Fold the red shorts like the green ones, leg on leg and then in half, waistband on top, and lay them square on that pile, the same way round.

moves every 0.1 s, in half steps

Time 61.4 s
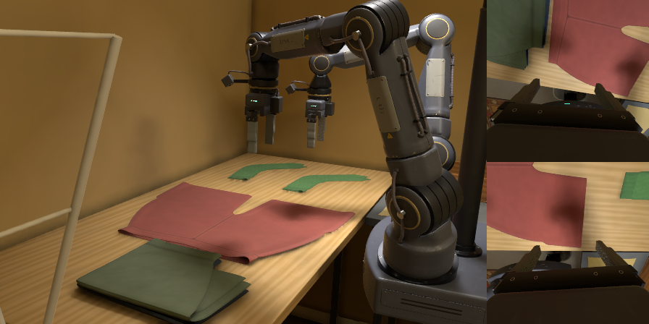C514 R556574612500600500537500593110e631494603 L513564544500600500537500593110e559495482

R501498499 L501498499
R500500500 L500500500
R496502502501500501500 L497502500
R488504508502500504500 L490504502501500501500
R481506512502500504497 L486508503502500504497
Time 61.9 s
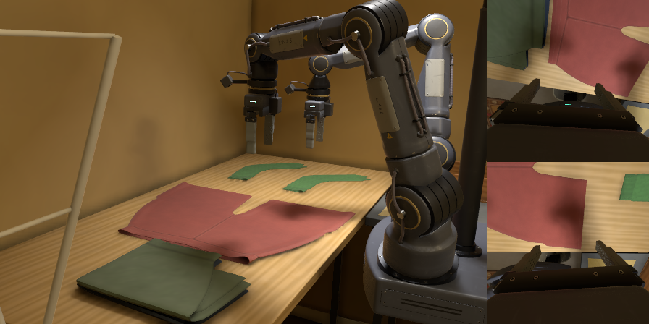C514 R554575613499600500537500593110e630495603 L512565545500600500537500593110e558495483

R472508515503502506500 L479512505502500504500
R464512519503502508497 L473516508502502504497
R457514523505500510500 L467518510503502506500
R453516528506500511500 L464520513503502506500
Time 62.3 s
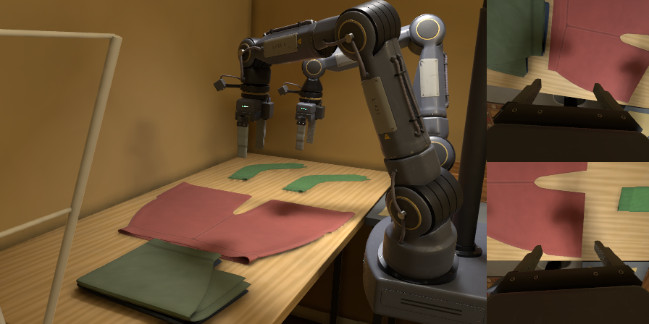C514 R547578617494600503538500592104e624495605 L506568547497600501538500592104e556496485

R446516532505502513500 L458522513503500508500
R441520535506502514494 L454524515503500508494
R437522537508502515500 L451528515503502508500
R431522537508502515497 L447530517505502510497
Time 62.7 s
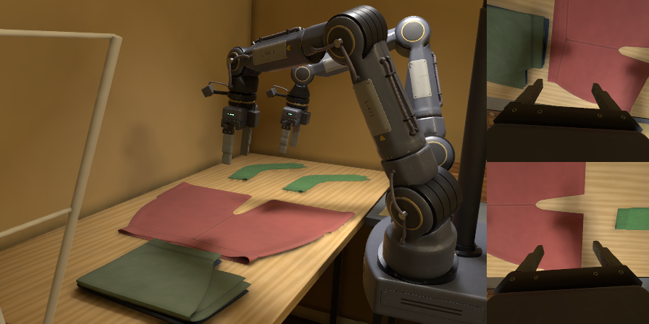C514 R535582624485599507539499592098e616497607 L496574550492600503539500592098e551499490

R426522543506502517500 L443532518505502510500
R424524545508500518496 L443530518505502510496
R423526546508502518500 L441532520505502510500
R420526546508502518496 L439534520505502510496
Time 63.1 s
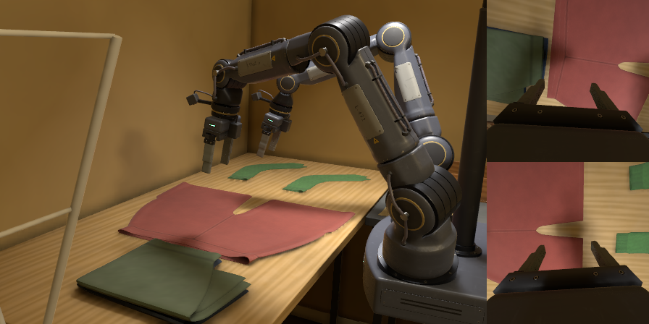C514 R518588634474596512540499592091e604501610 L484581554485599507540500592091e545503495

R416526548509502519500 L436536523505502510500
R416526548509502519497 L434534522506502511497
R417526546509502519500 L436534520506502511500
R417526549509502519496 L436534520506502511496
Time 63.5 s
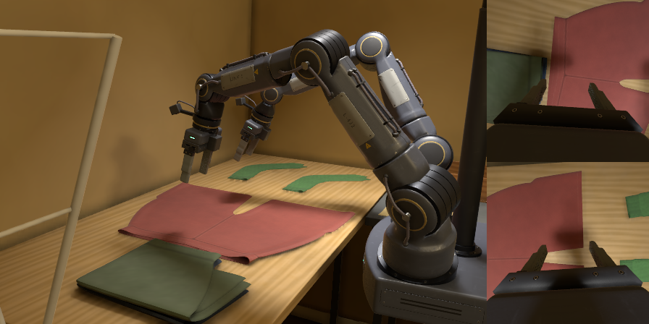C514 R500594644462590518542499591084e592508614 L470588559478597511542499591084e537510501

R417526549508502518500 L437534521505502513500
R419524548508502518497 L437534521505502513497
R419524545509502519500 L437534521505502510500
R421522545509502519496 L439532520505502510496
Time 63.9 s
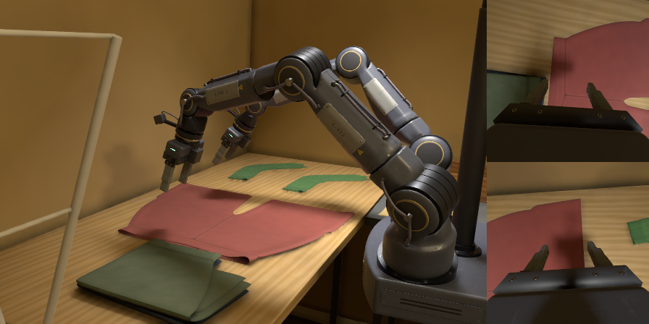C514 R482599655451584524543499590077e580518618 L456596564471595514543500590077e530519506

R426522543508502518500 L443530518505502510500
R426520543506502517500 L444530520505502510500
R430520542508502515500 L446528518505502510500
R434518537508502515495 L450528517505502510495
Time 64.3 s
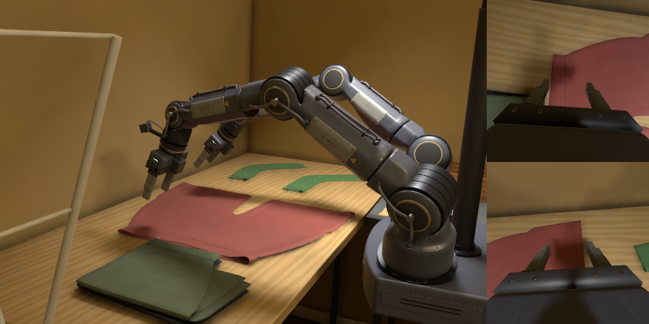C514 R467604664442576529544500590073e570532620 L444603568466592517545500590073e524529511

R439518534508502515500 L453526514503500508500
R446516532506502514500 L458522513505500507500
R452514529506500511500 L464518513505502507500
R456510525505500510500 L467516510503502506500
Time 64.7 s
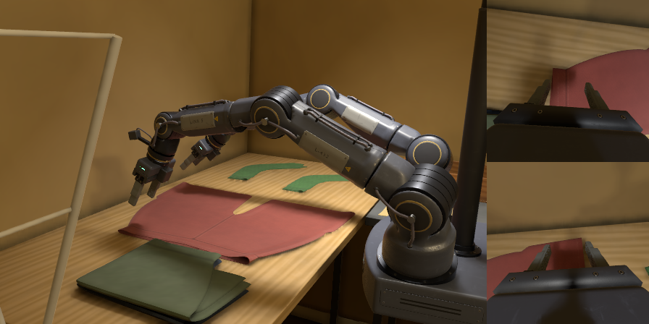C514 R455608671436569533545500589068e562546622 L434608571461590520545500589068e520539514

R464508519505502510500 L472514510503502506500
R471508517503502508497 L478512507502500504497
R479504511503500506500 L486508503502500504500
R489502506 L490504502
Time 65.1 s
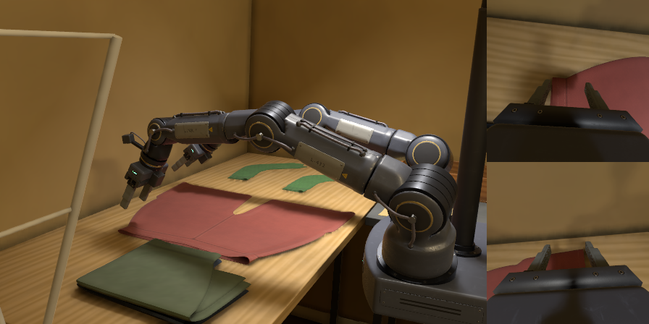C514 R448611675433565535546500589068e557560621 L429611573459589521546500589068e517546517

R496498502500500503500
hold
L504500498
hold
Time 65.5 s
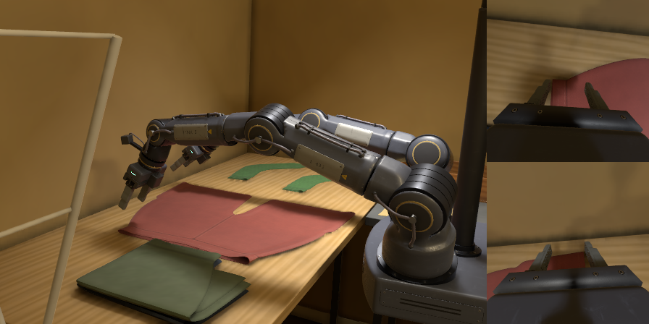C514 R447611676432564535546501589065e557562620 L428611574458588522546500589065e517548517

hold
hold
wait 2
R504496496
R505496494 L506496497
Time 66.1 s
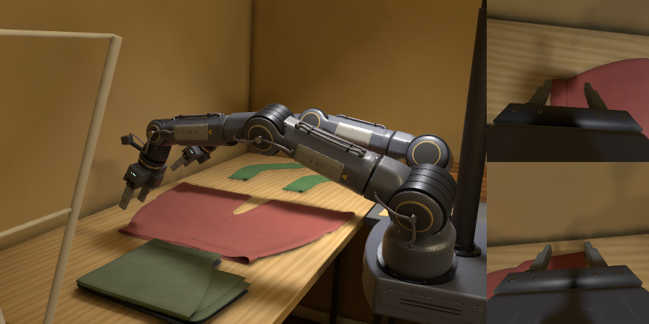C514 R447611676432564535546501589065e557562620 L428611574458588522546500589065e517548517

R505496494
hold
hold
R506504497 L500504497
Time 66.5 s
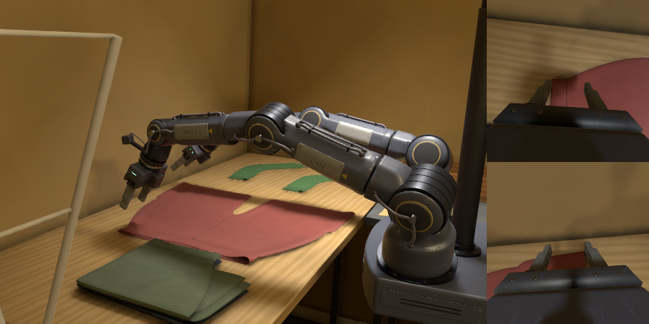C514 R447610676432564535546501589065e557561621 L428611573458588522546500589065e517547517

R506510497 L500510497
R506518497501498501500 L501520499
R506526497 L501526499
R508534497500496500500 L500532500
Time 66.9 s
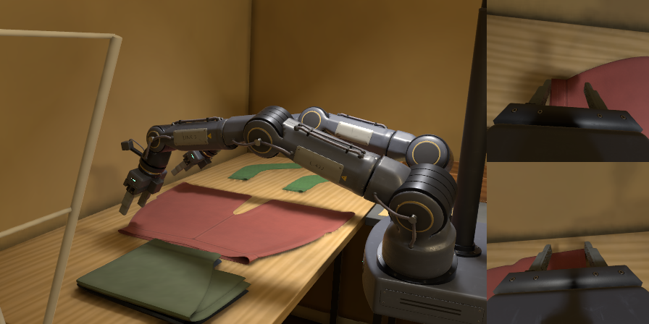C514 R448615675431564534545500589065e557561621 L428616573459588522546500589065e517549517

R508536497 L500534500
R507536495500496500500 L500532500
R505532494 L500530497
R506522497 L500522497
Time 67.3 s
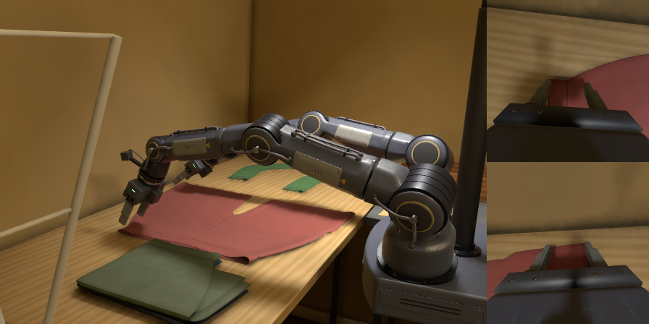C514 R448623675431564533543500590065e558564623 L427623574458588522546500589065e516553518

R506512497 L501516499
R506506497
hold
R503498497500498500500
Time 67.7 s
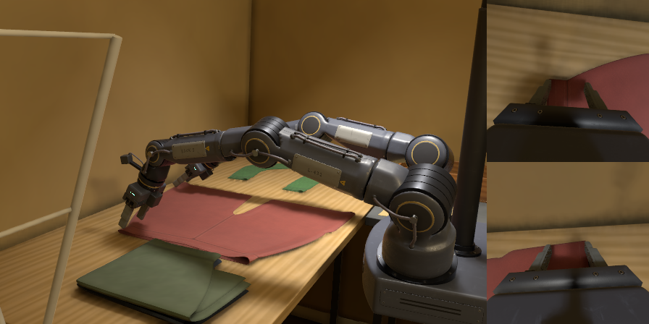C514 R449624675431564533543500590065e558565623 L427624574458588522546500589065e516555518

hold
hold
hold
R503498497 L503500497
R503500497 L503502497
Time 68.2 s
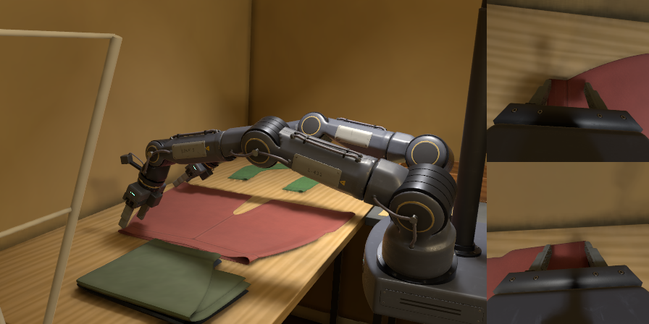C514 R449625675430564532542500591065e558566623 L427625574458588522546500589065e516555518

R503502497 L503504497
R503502497
R503502500 L501504499
R503502500
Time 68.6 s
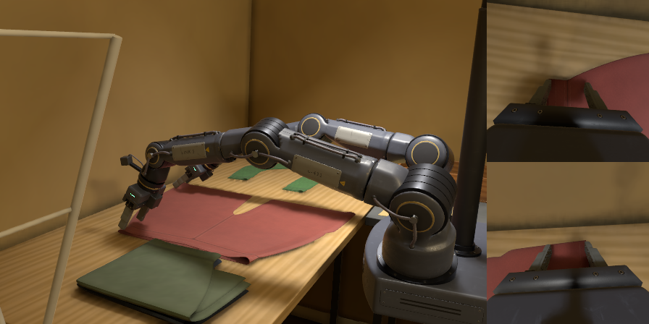C514 R449626675430564532542500591065e558566623 L427626574458588522546500589065e515556518

R503502497 L504504498
R504502496 L504504498
R503502497
L503502497
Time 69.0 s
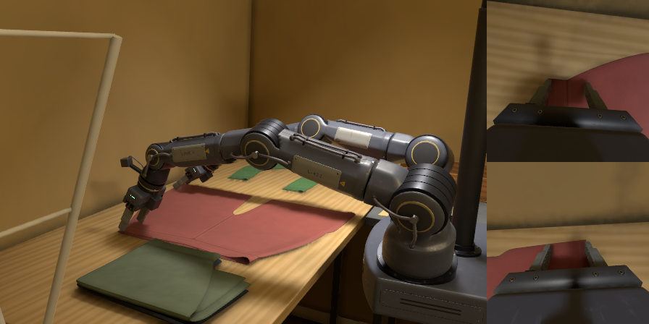C514 R449627675430564532542500591065e558567623 L427627574458588522546500589065e515556518

R503502497 L503504497
R504504496 L503504497
R503504497
R503504497 L504502498
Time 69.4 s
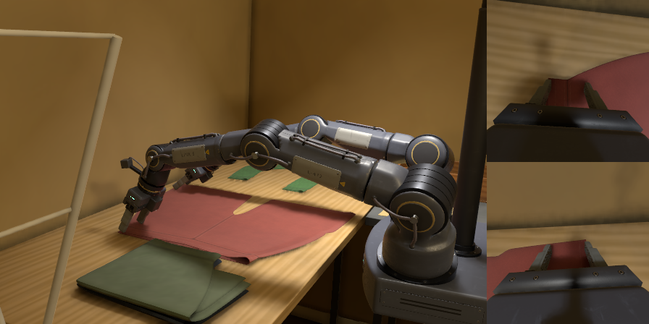C514 R448627675430564532542500591065e558568623 L427627574458588522546500589065e515557518

R503506497 L503504500
R503498497 L501496499
hold
hold
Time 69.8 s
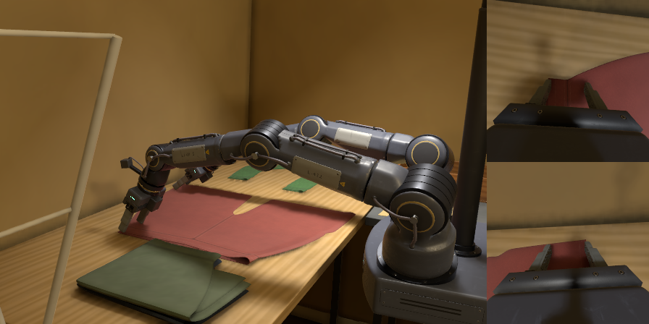C514 R448627675430564532542500591065e558568623 L427627574458588522546500589065e515557518

hold
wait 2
L504500498
R503502497 L504502498
L503504497
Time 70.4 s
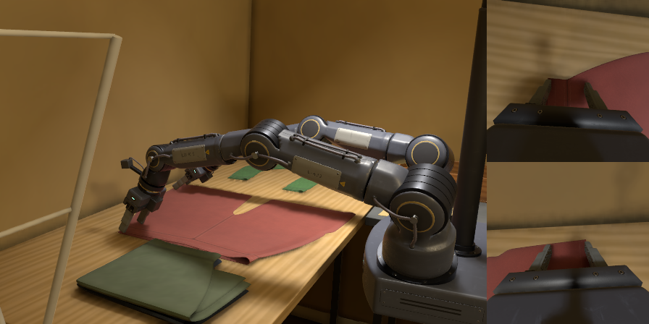C514 R448627675430564532542500591065e558568623 L427628574458588522546500589065e515556518

R503502497 L503506497
R503504497 L504508498
hold
R501504496500500500492 L504508498500500500492
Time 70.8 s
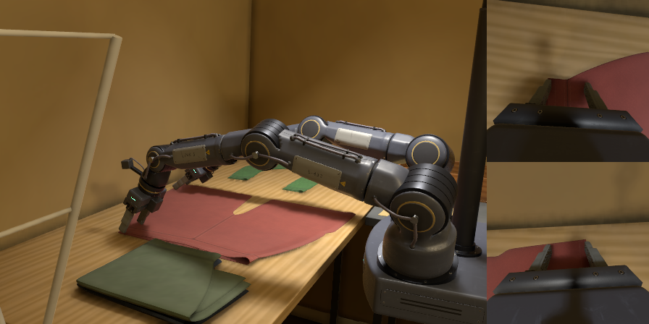C514 R448627675430564532542500591065e558568623 L427628574458588522546500589065e515556518

R501504493 L507508501
R500504492499500499490 L507508504500500497490
R499504489 L507508504500500497492
R499504489499500499490 L507508504501500499490
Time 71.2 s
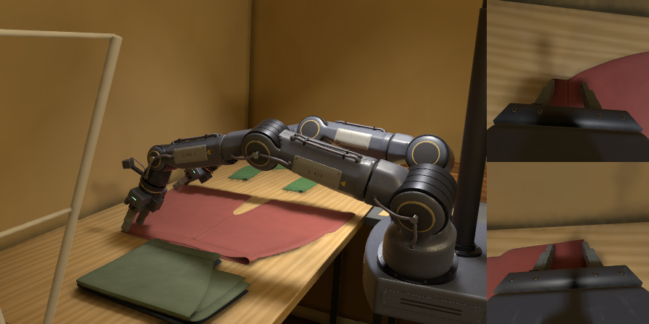C514 R448627674430564532542500591052e557568622 L428628575458588521546500589046e516557519

R499506489500500500490 L509506505
R498506490500500500490 L507506507500500497492
R501504490499500499492 L507508507
R501506490499500499490 L506508505500500500493
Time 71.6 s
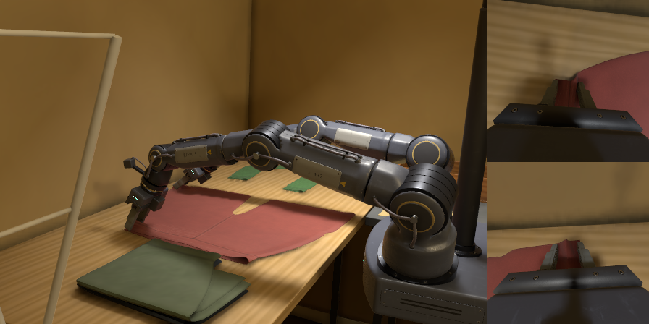C514 R447627673430564533542500591032e557568621 L428628576458588521545500589032e516557520

R501506490 L509506505
R501506490499500499493 L507506504501500499493
R499506489 L506506505
R499506489499500499493 L507506504500500497493
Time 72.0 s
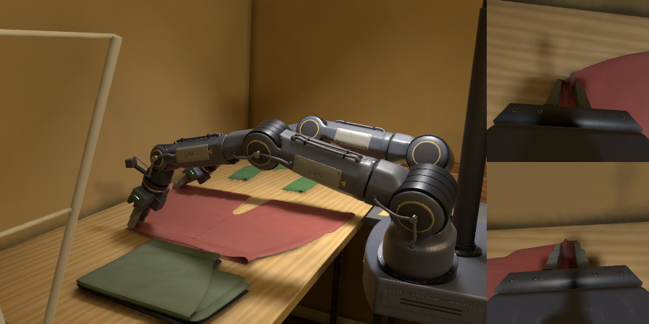C514 R447627672430564533542500591025e556568621 L429628577458588521545500589025e516557520

R499506489 L507508507
R501506490499500499493 L506508505500500500493
R499506489 L509506505
R501506490499500499494 L509506505500502500494
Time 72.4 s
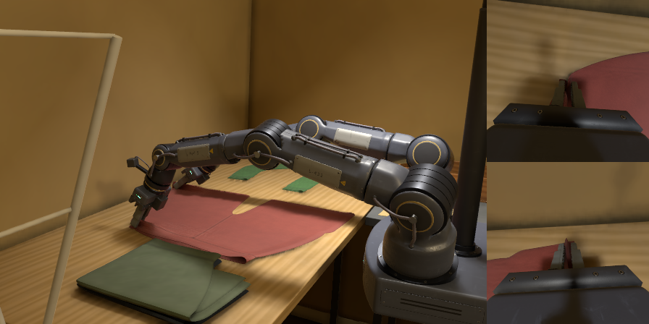C514 R446627670430564533542500591006e556567620 L430628579457588521546500589007e517557521

R499506489499500499494 L509508505500502497494
R501506490 L506508503
R501506490 L506508505
R501506490 L506508505500500500500
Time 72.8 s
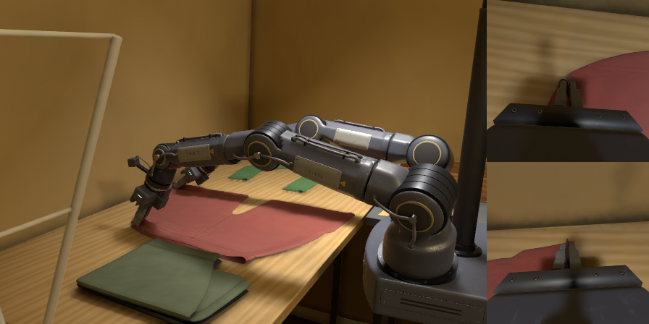C514 R445627669430564533543500591005e555567619 L430628580458588521546500589006e517558522

R501506493500500497490 L506508503500500500490
hold
hold
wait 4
R504494496 L504500498
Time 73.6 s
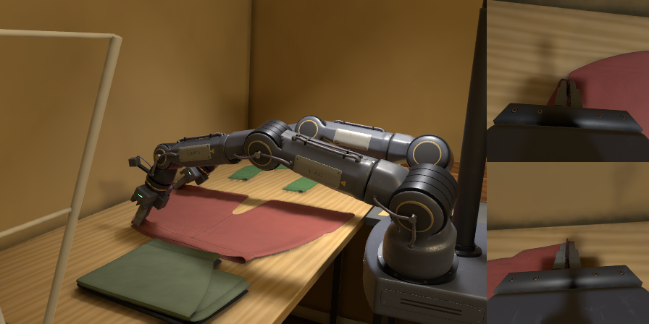C514 R445627669431564533543500590005e555567619 L431628580458588521546501589005e517557522

R504480496 L504492498
R504466496 L506482497
R507458495 L506474497
R510454495 L507470495
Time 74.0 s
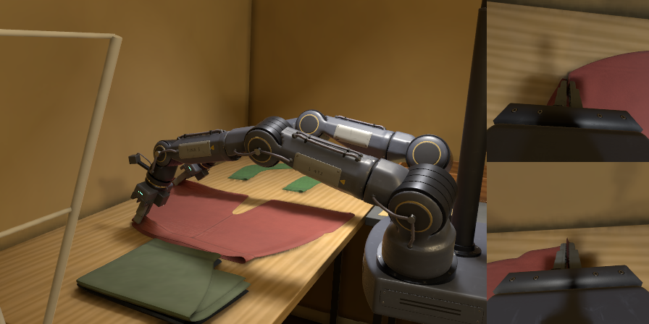C514 R446622668431565532543500591005e556562619 L431625580458588521546500589005e518555522

R511454494 L507472495
R514454494 L510472495
R517452491 L511470494
R519450488 L512468492
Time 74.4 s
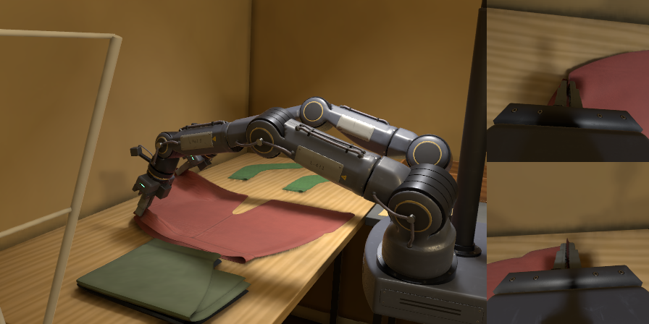C514 R448613667431565533543500591005e559552619 L433619580458588522546500589005e519549521

R522450488500498500500 L514468491
R525450487501498499500 L515468489500502500500
R528450485503496497500 L518470489497504500500
R530450482504496496500 L521470489496506499500
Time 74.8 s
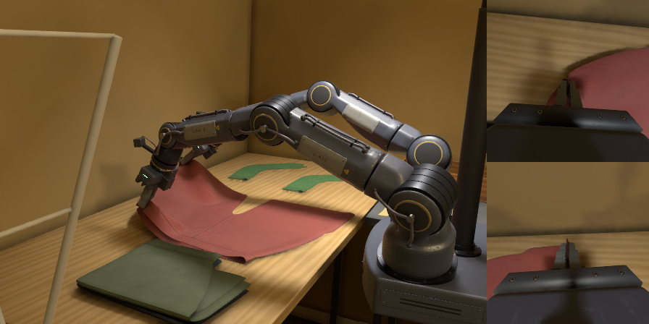C514 R453603665431565532541499591005e563540619 L435613578458588522547501588005e520542518

R533450481505494494500 L522470490494508500500
R533454481505492491500 L524470489493512499500
R534454480506490487500 L525472487493514499500
R537456480508488485500 L523472486491514498500
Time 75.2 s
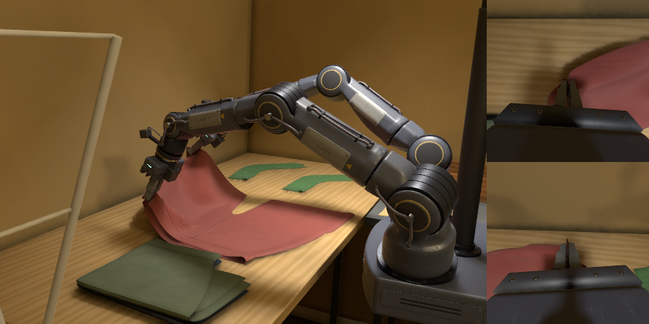C514 R459593661433568531536493593005e569529617 L440607576461590521554504584005e523535516

R539458478506488484500 L525474487490516499500
R540456477508486483500 L528472487489520498500
R540456477508484480500 L528472487489522498500
R540460477509482478500 L528474487487522496500
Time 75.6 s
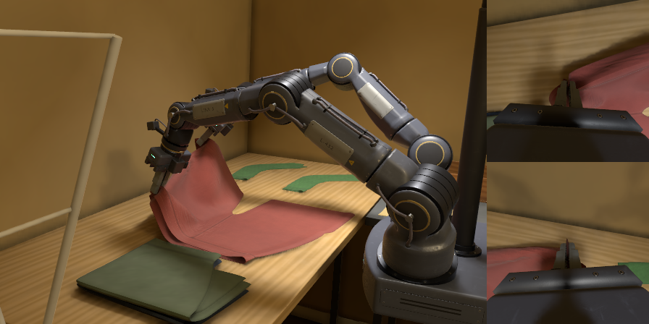C514 R467584657439574528525484595005e576521616 L445602574464592519565510576005e524530513

R540460477509480478500 L528476487486524495500
R541460475507478477500 L529474486486526495500
R543460477506478476500 L528476485487528496500
R543460477506476476500 L529476486487528496500
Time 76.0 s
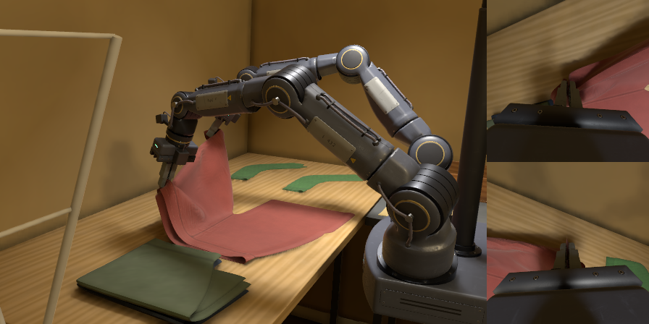C514 R475577653447581525509476597005e581516615 L450597571470594516576514563005e526526511

R544462475509474476500 L528476485486528495500
R546464477506474476500 L529476486487530494500
R546466477506474476500 L529478483487530494500
R547466475503474476500 L532480483487530494500
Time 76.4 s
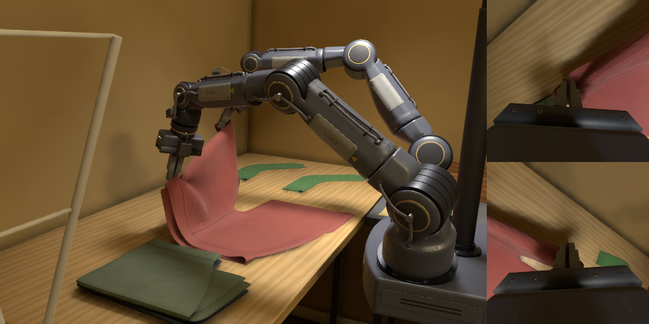C514 R485569647459589519484472595005e585512615 L456592568477597512589516542005e527524508

R548468474503474476500 L532482483488530495500
R550470475502472477500 L532482483490528493500
R550474475502472480500 L530484482490528493500
R550478478502474480500 L530486482490528493500
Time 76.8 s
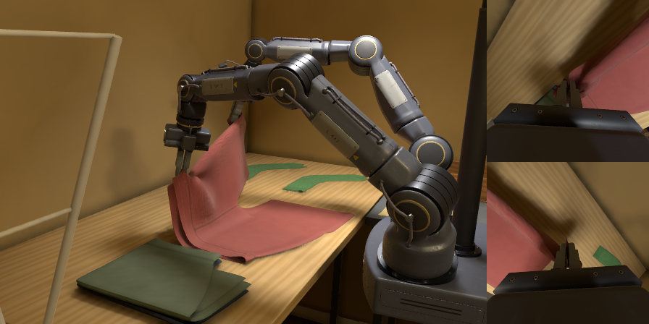C514 R495563642470594514461475589004e589510614 L463589565484598509597514521005e528521506

R550482475501474482500 L530488482493528493500
R548484476499476483500 L530492482493526493500
R550488478499478483500 L530492482493524493500
R549492479499478483500 L527496482493522496500
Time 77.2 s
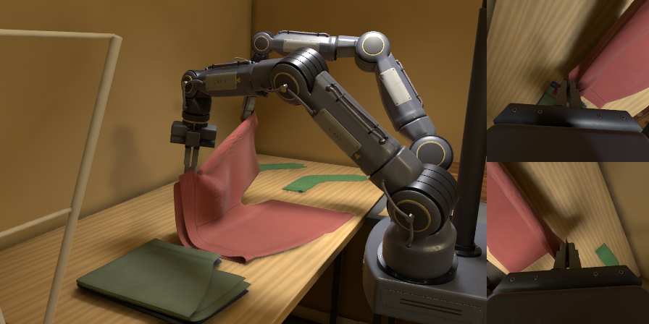C514 R503560638479597509445480581004e593507613 L468587563489599507599511504005e529518503

R546494479499478486500 L525498482493522496500
R542496481498482487500 L523500480494520495500
R540498483498484490500 L523500480496518496500
R539502484498484490500 L522502482496516496500
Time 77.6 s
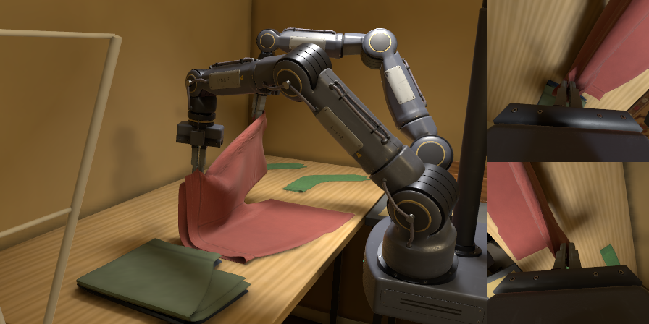C514 R513560632488599505431488572004e597505613 L474586560494600504599506487005e531516500

R539502487498486490500 L519502485496514496500
R533504490500488492500 L516506485496512499500
R529504492500490494500 L513506485496512499500
R520502496501492496500
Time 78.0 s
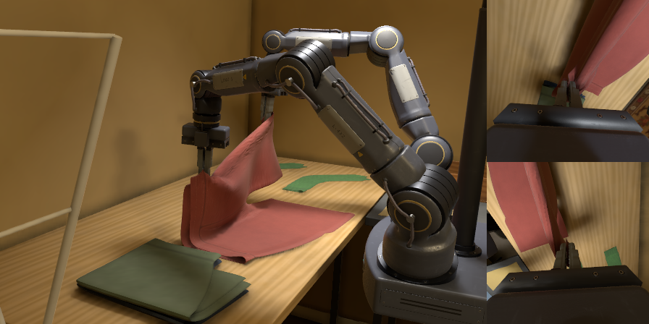C514 R519561629492600503424492565005e601503613 L478587558497600503597503477005e531515498

hold
R503498503501500499500 L498502493
hold
R504498504
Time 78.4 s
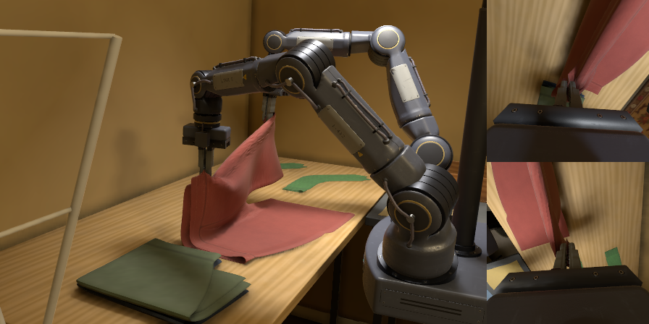C514 R520561629493600503423493564005e602503613 L479587558498600502597503476005e531515498

hold
hold
hold
hold
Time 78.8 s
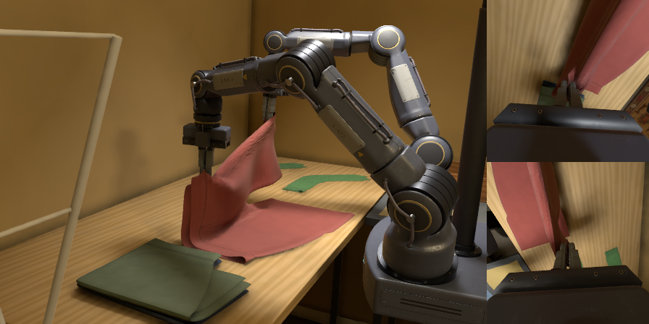C514 R520561629493600503423493564005e602503613 L479587558498600502597503476005e531515498

hold
hold
hold
hold
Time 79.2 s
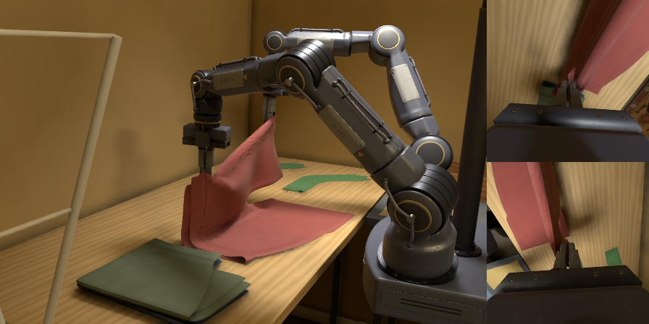C514 R520561629493600503423493564005e602503613 L479587558498600502597503476005e531515498

hold
hold
hold
hold
hold
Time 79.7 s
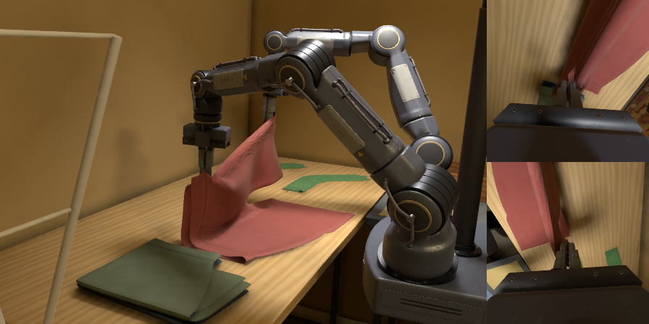C514 R520561629493600503423493564005e602503613 L479587558498600502597503476005e531515498

hold
R506506503 L497504492
R508514500 L498508490
R513518498501500499500 L501512487499502501500
R514522497501498499500 L504512487
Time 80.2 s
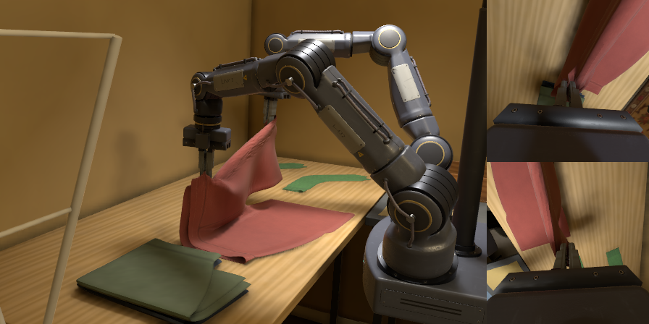C514 R521564628493600503423493564004e603502613 L479588557498600502597503475005e531514497

R517524496 L504514487499502501500
R518526495501498499500 L505516488499502501500
R521528495500496497500 L506518487497504500500
R522530493500494497500 L509518487497506500500
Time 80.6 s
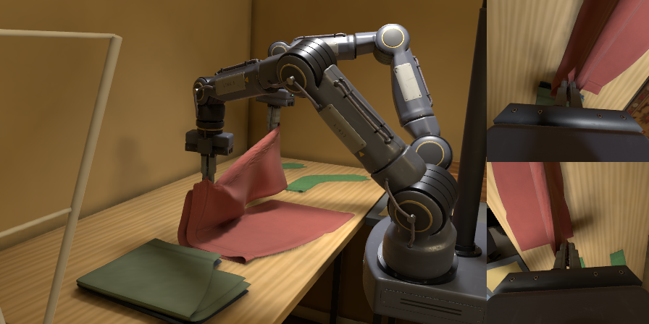C514 R524569626494600502422494562004e605502613 L481591556498600502596502473005e532514496

R526532489500492497500 L511520485499508501500
R531532487500492497500 L513520485499508501500
R535534486500492497500 L518520484497508500500
R539536484500492497500 L520522483497510500500
